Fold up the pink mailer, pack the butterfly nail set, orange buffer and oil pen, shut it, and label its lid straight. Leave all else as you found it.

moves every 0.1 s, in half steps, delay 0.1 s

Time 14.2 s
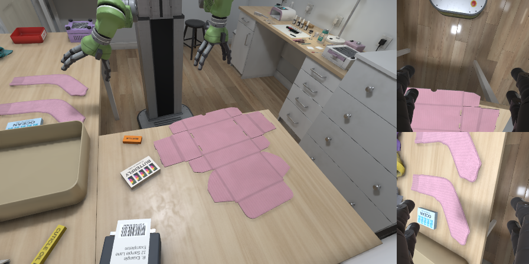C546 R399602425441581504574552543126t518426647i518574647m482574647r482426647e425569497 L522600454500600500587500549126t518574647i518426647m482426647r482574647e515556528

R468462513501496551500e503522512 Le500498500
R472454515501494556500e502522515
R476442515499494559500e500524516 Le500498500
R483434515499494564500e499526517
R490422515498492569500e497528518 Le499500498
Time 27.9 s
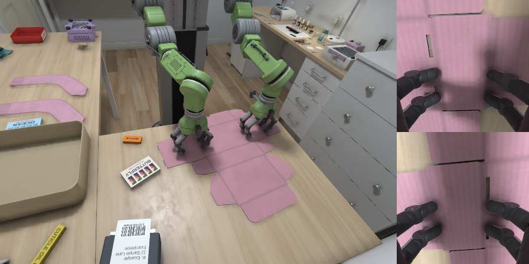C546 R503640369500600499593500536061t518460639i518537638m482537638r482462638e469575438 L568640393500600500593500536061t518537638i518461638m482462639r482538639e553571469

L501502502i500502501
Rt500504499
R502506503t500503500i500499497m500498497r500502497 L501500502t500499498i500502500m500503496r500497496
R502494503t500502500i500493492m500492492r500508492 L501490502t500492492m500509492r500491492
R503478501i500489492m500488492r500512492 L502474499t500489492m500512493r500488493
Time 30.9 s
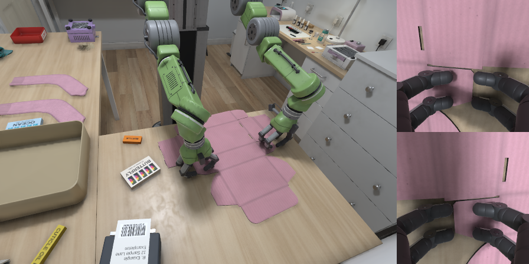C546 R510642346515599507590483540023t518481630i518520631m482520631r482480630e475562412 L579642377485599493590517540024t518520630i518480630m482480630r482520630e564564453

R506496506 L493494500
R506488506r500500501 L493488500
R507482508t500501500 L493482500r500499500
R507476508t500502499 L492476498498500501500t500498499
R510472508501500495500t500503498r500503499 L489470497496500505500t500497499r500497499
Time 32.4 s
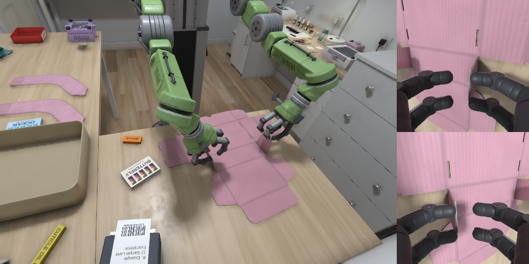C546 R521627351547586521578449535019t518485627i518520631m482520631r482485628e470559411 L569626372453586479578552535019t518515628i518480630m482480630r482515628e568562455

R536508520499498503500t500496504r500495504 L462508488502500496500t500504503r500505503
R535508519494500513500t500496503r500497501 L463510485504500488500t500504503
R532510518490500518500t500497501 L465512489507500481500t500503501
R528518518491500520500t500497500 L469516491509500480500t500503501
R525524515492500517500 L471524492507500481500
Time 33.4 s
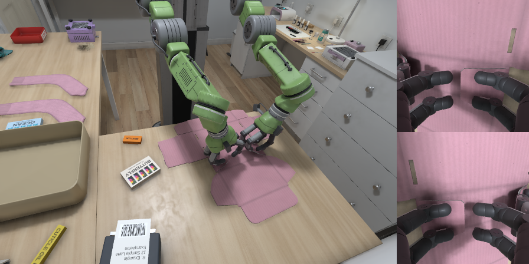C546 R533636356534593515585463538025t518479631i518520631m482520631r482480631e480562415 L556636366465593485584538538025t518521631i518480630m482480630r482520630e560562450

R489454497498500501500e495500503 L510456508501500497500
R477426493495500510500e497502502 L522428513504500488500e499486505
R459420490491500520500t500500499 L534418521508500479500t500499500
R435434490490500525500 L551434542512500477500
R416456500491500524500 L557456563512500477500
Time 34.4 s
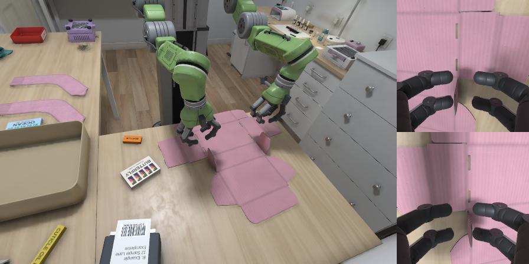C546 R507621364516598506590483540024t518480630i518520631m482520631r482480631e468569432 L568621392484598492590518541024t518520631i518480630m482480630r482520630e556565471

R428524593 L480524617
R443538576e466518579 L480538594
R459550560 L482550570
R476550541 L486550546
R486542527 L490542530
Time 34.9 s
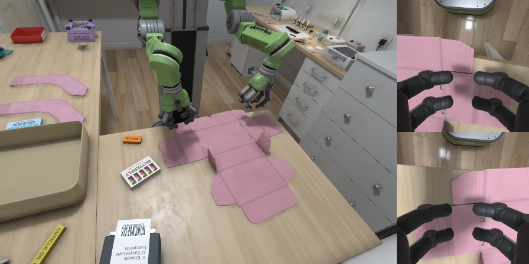C546 R490629385516598506590483540024t518480630i518520631m482520631r482480631e458576455 L563629418484598492590518541024t518520631i518480630m482480630r482520630e549570496

R493522516 L493522516
hold
R499500503
hold
R501502502 L500502500e500508500
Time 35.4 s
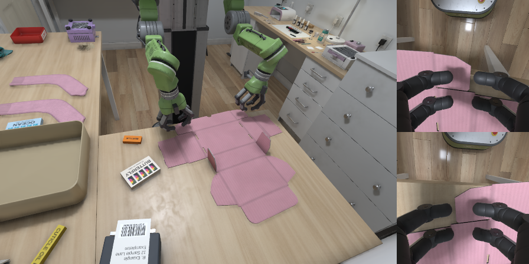C546 R488634389516598507590483540024t518480630i518520631m482520631r482480631e457578459 L561634422484598493590517541024t518520631i518480630m482480630r482520630e548572500

R499516503 L498518501
R499532503 L497532502
R498538501 L497538502
R501534502 L498534501
R505520504 L496522500
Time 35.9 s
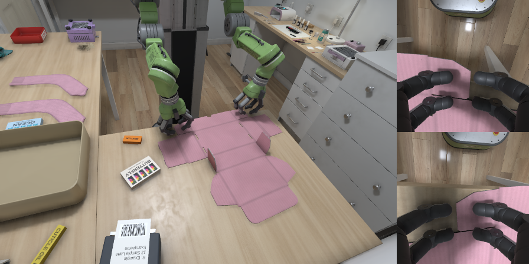C546 R488641389516598507590483540024t518480630i518520631m482520631r482480631e457580459 L561641422484598493590517541024t518520631i518480630m482480630r482520630e548575499

R508506505 L492506498
R509502506t500500501 L490502499
R509502506 L490500499r500501501
R509502506 L492500498r500501502
R507502508 L493500497
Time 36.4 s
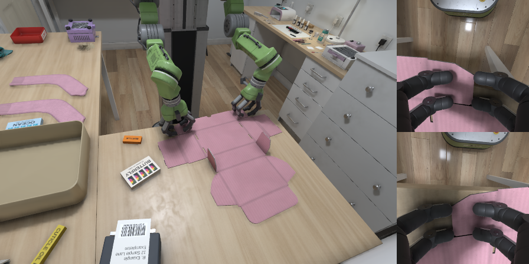C546 R490642390515599507590483540024t518480630i518520631m482520631r482480630e457581459 L559642421484599493590517541024t518520631i518480630m482480630r482520630e548576499

R506496506 L493494497
R506490506 L493488497
R508482505 L493482497
R508476505t500503499r500503499 L492476498t500496498r500497500
R509472506502500496500t500505498 L489472497498500504500
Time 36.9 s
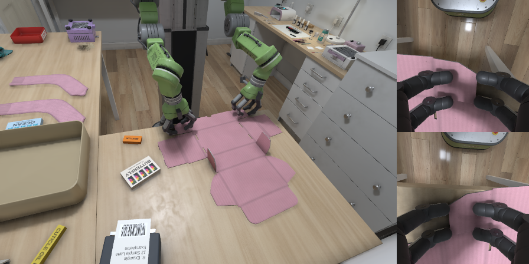C546 R491640390515599507590483540027t518477632i518520631m482520631r482477632e457581459 L559640420485599493590517541027t518523632i518480630m482480630r482523632e548575499

R512470509504500491500r500505498 L486468497496500509500t500494497r500496499
R515468510507500481500t500506498 L485466495492500517500r500495498
R519468512510500475500t500507497r500506497 L480466491488500523500t500493497r500494498
R524472513515500470500 L475470490487500529500t500493497
R528476516516500469500t500507498r500506498 L472476489487500533500t500493498r500495499
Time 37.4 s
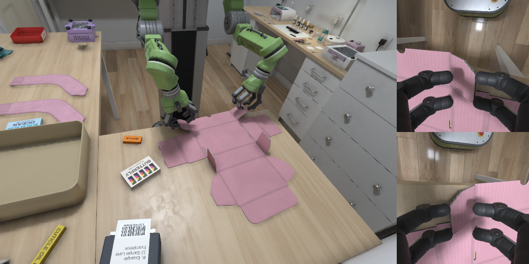C546 R494631391528595512587470539025t518479630i518520631m482520631r482480630e457578458 L556631419473596487587530539025t518521630i518480630m482480630r482521630e548573500

R530482515516500469500t500504500r500503500 L469482488487500533500
R531488516513500471500 L468486486487500529500t500498501r500500502
R532492518512500477500t500499503r500498503 L467490487488500523500t500501502r500502503
R532496518508500483500t500497503r500497503 L467496487492500517500t500502502r500504504
R535500519503500493500t500496504r500495504 L466502486497502507500t500504503r500505504
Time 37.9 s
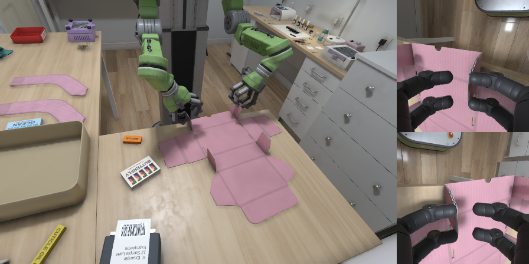C546 R502626395548585522577447535018t518486628i518520631m482520631r482485628e456576457 L548626415452585478577553535018t518515628i518480630m482480630r482515628e548572500

R536506520499500503500t500494504r500494504 L463506485503500498500t500505503r500506504
R536508518494500513500r500497501 L465508484504500488500t500504502r500503500
R533512515490500518500t500497501 L467514487507500481500t500503501
R528520516490500518500t500498500 L470520490509500480500
R525526515492500517500 L473526491508500483500
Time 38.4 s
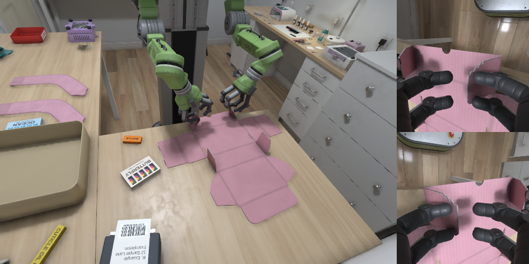C546 R510629399541589518581455537024t518480632i518520631m482520631r482480631e458577459 L539629412459589482581545536024t518520631i518480630m482480630r482520631e548573499

R518532510494500513500 L481530493504500488500
R510532505 L488534496502500492500
R504534502499502503500 L496534500
R501526502 L498524501
R497494502 L503492505
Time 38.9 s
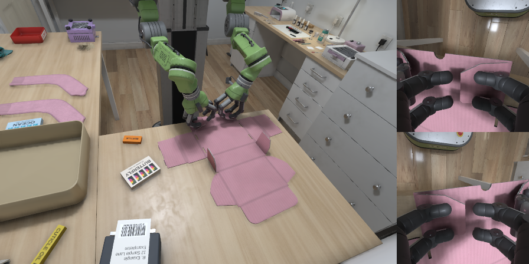C546 R513637400534593516585463538025t518479631i518520631m482520631r482480631e459579460 L536637410466593485585537538024t518520631i518480630m482480630r482520631e547574496

R490456499498500501500 L509456506499500498500
R476428491495500510500t500500499 L522428513504500491500
R461420482491498520500t500501499 L539420518509500480500
R440436464490498525500 L569436521512500474500t500499499
R424460441490500525500 L595460517512500477500
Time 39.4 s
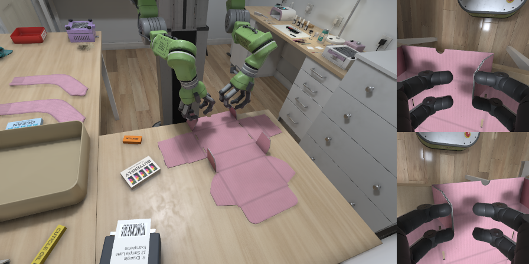C546 R507624397526596511587472540025t518479631i518520631m482520631r482480631e459575460 L542624413474596488588528539025t518521631i518480630m482480630r482520631e547570497

R419488416493500516500 L616490507510500485500
R422506398496500509500 L629508492506500491500
R424518390 L632520483
R429524391 L630524479501500497500
R441532403 L613532483
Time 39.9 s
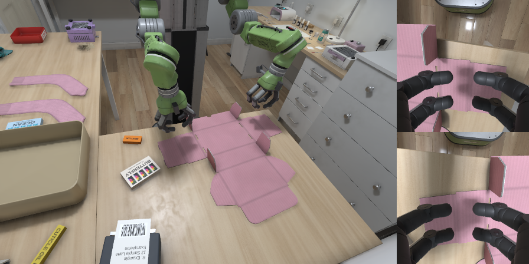C546 R487624374516598508590482540024t518480631i518520631m482520631r482480631e460572446 L573624412483598494590518540024t518520630i518480630m482480630r482520631e553568489

R453538423 L589538485
R473542451 L557544489
R487540475 L530540491
R497526490 L512526497
L504508500
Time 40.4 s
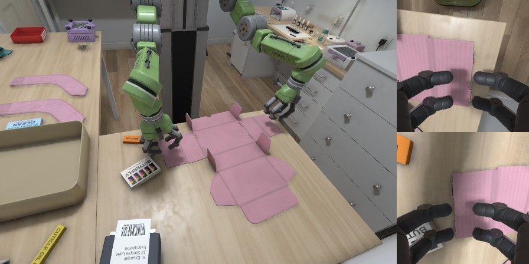C546 R479634359516598508590482540024t518480631i518520631m482520631r482480631e459572431 L589634408483598494590518540024t518520630i518480630m482480630r482520631e561570480

hold
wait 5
L498498501
hold
hold
hold
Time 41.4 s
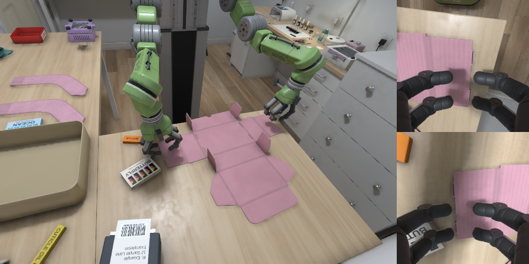C546 R479634359516599507590483540024t518480631i518520631m482520631r482480631e459572431 L590634408484598493590517540024t518520630i518480630m482480630r482520631e561571479

R508512505501500497500 L500504500498500501500
R514524508 L500508500498500504500
R512530509501500497500 L500512500
R505524504 L499512503
R496516500 L499510503
R488504496 L499508503
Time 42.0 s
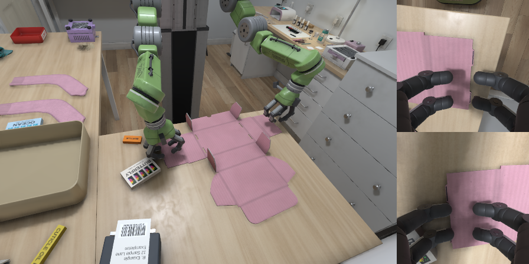C546 R482640360517598508590481540024t518480631i518520631m482520631r482480631e459574431 L590637408482598492590519540024t518520630i518480630m482480630r482520631e562571479

R482500494 L498508501
R481500493 L498510504
R486500497 L499508503
L499506503
R502496503 L500506500
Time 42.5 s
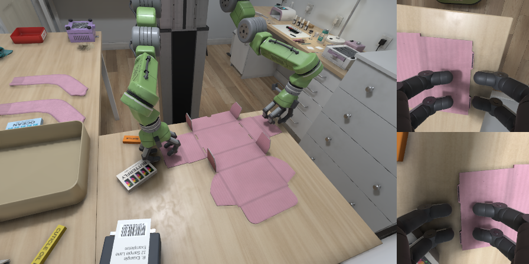C546 R478641358517598508590481540024t518480631i518520631m482520631r482480631e458574430 L589639408482598492590519540024t518520630i518480630m482480630r482520631e561572479

R510494505 L498506501
hold
L499500503
hold
hold
R501508502 L499506503
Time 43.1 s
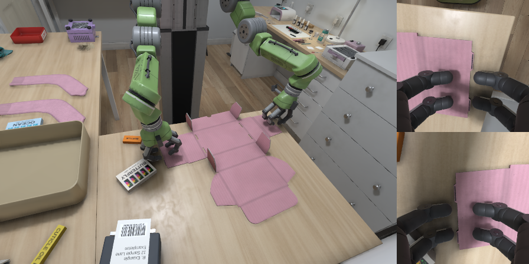C546 R479640359517598508590481540024t518480631i518520631m482520631r482480631e458574430 L589640408482598492590519540024t518520630i518480630m482480630r482520631e561573479

R502514503 L498514501
R506512506 L495512499
R509504506 L492504495
R511504507 L489502497
R510502508 L489502497
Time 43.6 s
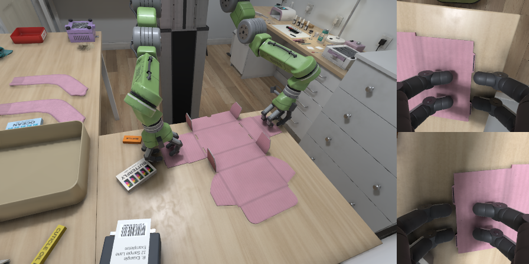C546 R480642359517598507590481540024t518480630i518520631m482520631r482480630e459574431 L589642407483598492590519540023t518520630i518480630m482480630r482520630e561573479

R509502506t500500501 L489502497t500500501
R509502506 L489502497t500500501
R509498506 L490496499
R509492506t500503500 L490492499t500498500r500497500
R509490506t500504499 L492488498t500496499
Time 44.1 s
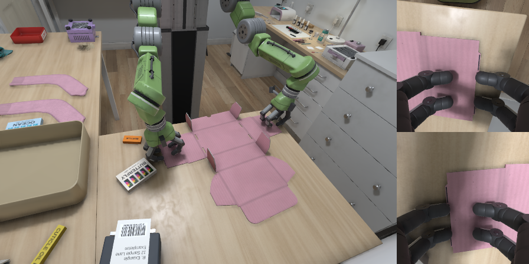C546 R482641360517598507590482540027t518477632i518520631m482520631r482477632e459574431 L587641407483598492590519540027t518523632i518480630m482480630r482523631e561573479

R509486506t500505498r500505498 L491486496r500494499
R507488508t500507497r500506497 L490486499t500494497r500493498
R509488506r500507497 L490488499t500493497r500492497
R502494503t501508496r500508496 L497494502t500492496r500491496
R496500500t501509496r500509496 L504500502r500490496
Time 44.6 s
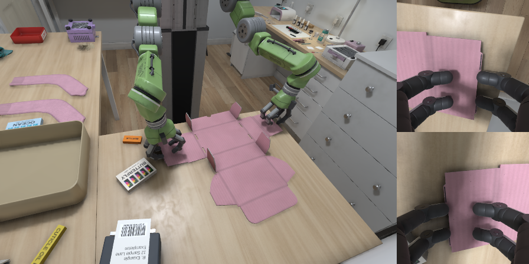C546 R482639360517598507590482540028t518476632i518520631m482520631r482475632e460574432 L587639407483598493590518540028t518524633i518480630m482480630r482525633e560572479

R489506497r500509496 L509504504t501492496r500490496
R489510497t500507497 L510508505
R492514498t500504498r500505499 L506514506r500494498
R496518500t500501500r500502500 L502518503t500499500r500498500
Rt500496502r500497502 L502512503t500504502r500504502
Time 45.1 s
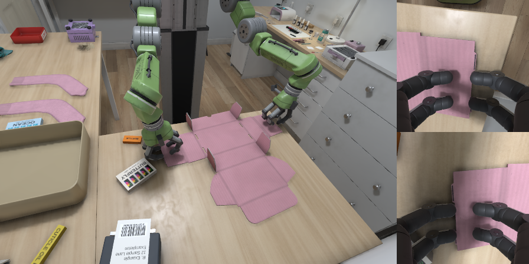C546 R480640359517598508590481540019t519485628i518520631m482520631r482484628e459574431 L589640407482598492589519540019t519515628i518480630m482480630r482515628e561572479

Rt500495502r500495502 Lr500505502
hold
R499500503t500498501 Lt500503501r500503500
L498500501r500502500
R504500507 L495500499
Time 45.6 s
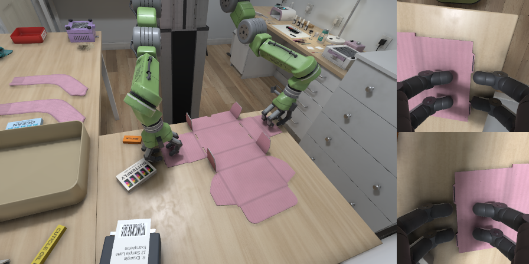C546 R480642359517598508590481540023t519481630i518520631m482520631r482481630e459574431 L589642408482598492590519540023t519520630i518480630m482480630r482519630e562573479

R508500509t500499501 L491500496
R511500510 L489500497r500500501
R511502507 L489500497t499499501
R511502507t499501500 L489500497
R509500506t499503499 L489498497t499496500
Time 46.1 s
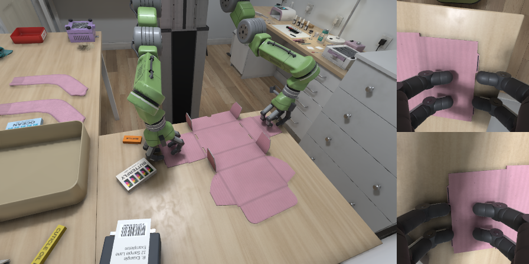C546 R481641360517598507590482540027t519477632i518520631m482520631r482479630e459575432 L588642407483598493590519540027t518524631i518480630m482480630r482520631e561573479

R508500505t499505499r500501500 L491498496500500500500t500495499
R508498505500502500500t500506498r500502500 L493498497t500494498
R508496505t500507498 L493494497499500498500t500493498r500496498
R508492505499500503500t500509497r500503499 L492490498501500497500t500492497
R508488505498500504500r500504499 L490488499501500495500t500491496r500495497
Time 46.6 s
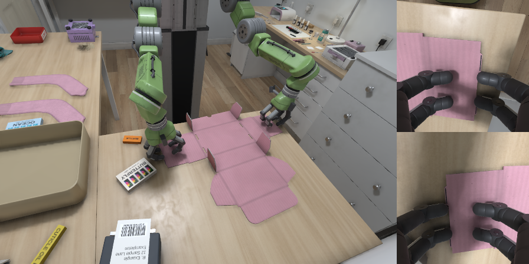C546 R482641360516598507590482540029t518475633i518520631m482520631r482478632e460575432 L587641406484599493590517540028t517524633i518480630m482480630r482523632e561573479

R509484506497502507500t501511496 L490486499501500495500t501490496r500494497
R514480508493502511500t501511495r500505498 L486480497504500488500r500493497
R517476508492500517500t501512495 L482476494507500484500t501489495
R515484510494500513500t500513494r500505498 L482484494504498488500r500493497
R511496507t500514493r500499500 Lt501488494r500492496
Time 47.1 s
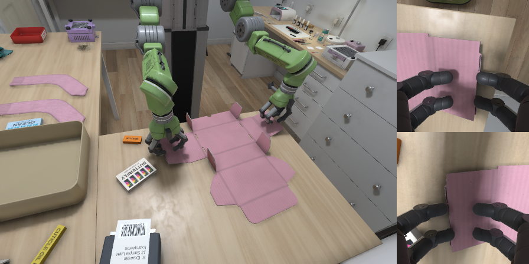C546 R483636361505600502591495541029t519475633i518520631m482520631r482482630e462574434 L586636406495600498592506540027t518523632i518480630m482480630r482523631e559571478

Rt500515493 L491502496
Rt500516492 Lt501488494r500492496
Rt500516492 L489502497498500501500t501488494
R516496507496502505500t500517492 L482496494503500493500t501487494r500492497
R523486512492502514500 L476486491507498484500r500492497
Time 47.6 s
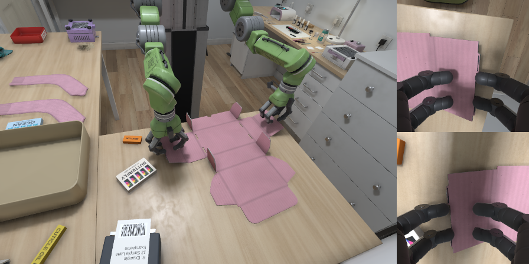C546 R483635361503600502591496541027t518477631i518520631m482520631r482480630e462574435 L586635406497600499592504540026t518522631i518480630m482480630r482521631e558571478

R532482514489502521500t500517492 L469482488508498479500t501487494
R535486516490504522500 L466484486510498478500e479500485
R539490518493504519500 L462490483508500483500t501488494
R539496518495502510500 L459494483505500490500t501489495
R538498517502502496500t500505503 L459498483498498504500t501493498r500498500
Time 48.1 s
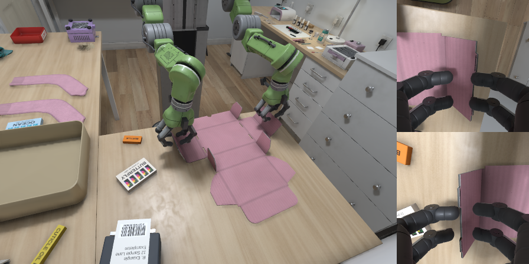C546 R489630364485599494590516541013t518491623i518520631m482520631r482480630e467573437 L580630404514599507591484539016t519512626i518480630m482480630r482515628e554569474

R534486514508502479500t500492506 L465486484490498518500t500507504r500504502
R531486521517502459500t500488507 L463488490480500540500t500510505r500506502
R530492522524500443500t500488505 L464492491474500558500t499509504r500505502
R529498517529500436500 L469498491471500567500
R526506512529500436500 L475504490471500564500
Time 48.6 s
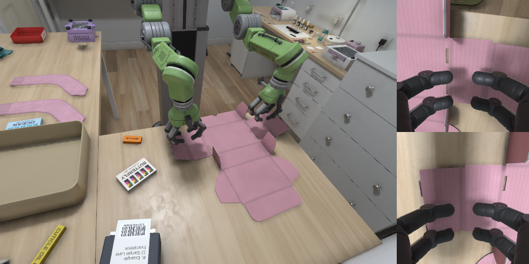C546 R498628368515599507590484540022t518482630i518520631m482520631r482480630e466572437 L570628399485599493590516540023t518519630i518480630m482480630r482519630e555569476

R527512509520500455500 L477512488479500543500
R525518510506500482500 L476518487493500516500
R524522513498500501500 L473522491502500499500
R520522514497500507500 L477522493501500495500
R516522511497500507500 L482522497501500495500
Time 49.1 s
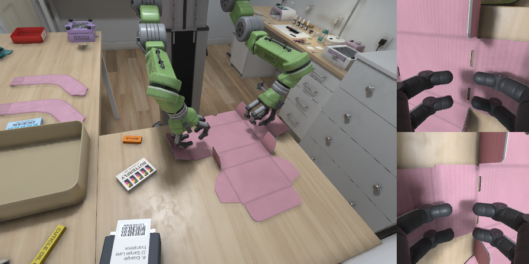C546 R506632371537591517584460537024t518480631i518520631m482520631r482480630e463572435 L563632396463591484584540537023t518520630i518480630m482480630r482519630e558571478

R511520507 L486520497501500495500
R504498502498500504500 L496498500501500495500
R493468497496500505500e502496499 L507468503501500495500
R476438491494500513500e502490499 L523438512504500488500
R461422486491500520500e501478495 L539424521509500480500e501474497
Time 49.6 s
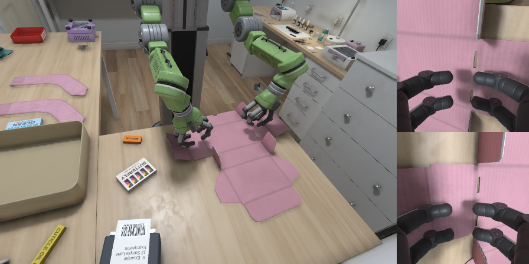C546 R507631371532594514585465538024t518480631i518520631m482520631r482480630e464573436 L562631395467593486586536538023t518520630i518480630m482480630r482519630e556571477

R463418485490500525500 L537420519510500475500
R473426491491500524500 L526426512512500477500
R486452497493500516500 L511450507508500483500
R495478499
L501496502
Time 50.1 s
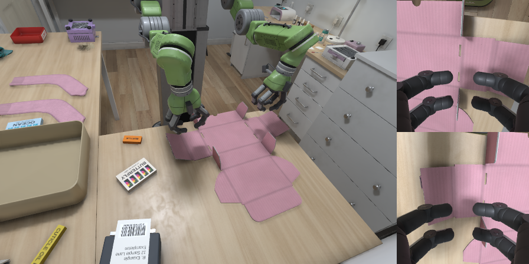C546 R499615368516598507590482540024t518480631i518520631m482520631r482480630e465567436 L570615399484598492590517540023t518520630i518480630m482480630r482519630e556564476

hold
hold
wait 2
L499500505
hold
hold
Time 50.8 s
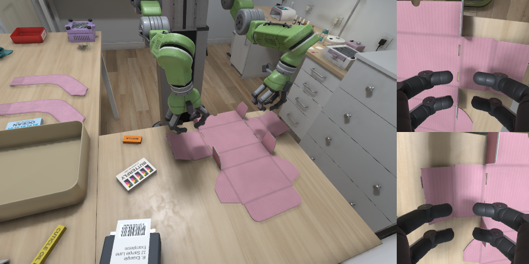C546 R499615368516598507590482540024t518480631i518520631m482520631r482480630e465567436 L570615399484598493590517540023t518520630i518480630m482480630r482519630e556564476

hold
R487510498499502503500 L521510508502500499500
R473524493497502507500 L545524517501502497500
R459536487496502509500 L568538524502502496500
R454540486496502512500 L580544528501502495500
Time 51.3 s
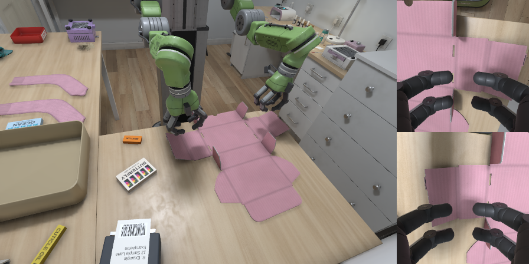C546 R497617367514599506591485539024t518480631i518520631m482520631r482480630e465568436 L574617400485599494590516539023t518520630i518480630m482480630r482519630e557565477

R454544486496504512500 L584546531501502495500
R460546489495504510500 L579548529501504495500
R473548493 L556554522
R487546498 L529556513
R496536500498500501500 L510546505501500497500
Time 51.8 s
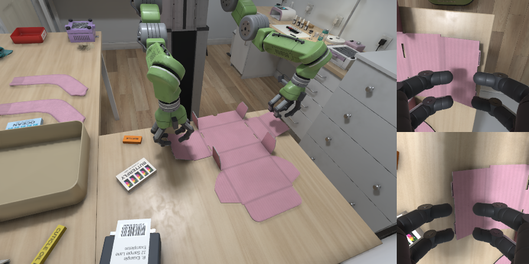C546 R487629364506600503593493537024t518480631i518520631m482520631r482480630e463573436 L593630407488599496592513537023t518520630i518480630m482480630r482519630e562569477

R499526503 L501530502
R505516504 L493516500
R509510506 L489506497
R509504506 L489502497
R508502505 L489502497
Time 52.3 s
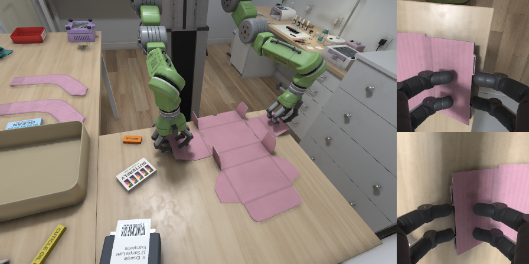C546 R487636364506600502593494537024t518480631i518520631m482520631r482480630e463575437 L594637407489599496592512537024t518520630i518480630m482480630r482519630e562572477

R508500505498500501500 L490500499499500498500
R509500506499500503500 L489498497501500497500
R511494507498500508500 L486492497504500491500t501498500
R514488508496500512500t500503499 L484486496505500485500
R518486510493500516500r500503500 L481482495507500481500
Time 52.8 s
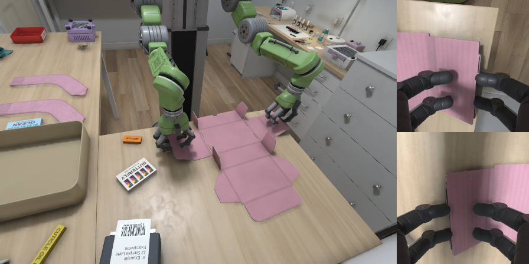C546 R489635364502600501593497537026t518478631i518520631m482520631r482478631e464575437 L592637406492600497592508538026t518522631i518480630m482480630r482523631e561572477

R521486511493500519500t500504499r500504500 L478482495509500480500t500495499r500496499
R521486511493500519500t500505499 L477482493509500480500r500495499
R523488512493500519500r500505500 L474484492507500481500
R524490513496500512500t500505499 L473486493506500482500t500495498r500495499
R527492514 L471488492506500487500
